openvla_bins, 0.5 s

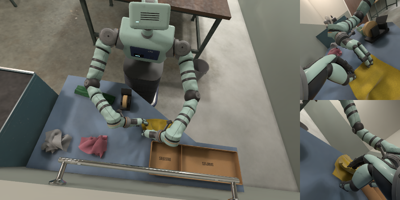R -51 157 862, 30 44 85, 95 -20 -23, 39, tips 12 14 104, 18 65 105, 4 66 105. L -15 198 815, -17 23 96, 98 10 15, 0, tips 13 -35 103, 17 -47 104, 3 -47 104. Base. Camera 875, 11 -43 -90

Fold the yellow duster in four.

131 137 131 117 128 126 133 129 127 128 128 128 128 128 128 128 128 128 128 128 128 128 0 128 128 128 128 128 128 128 128 128 128 128 128
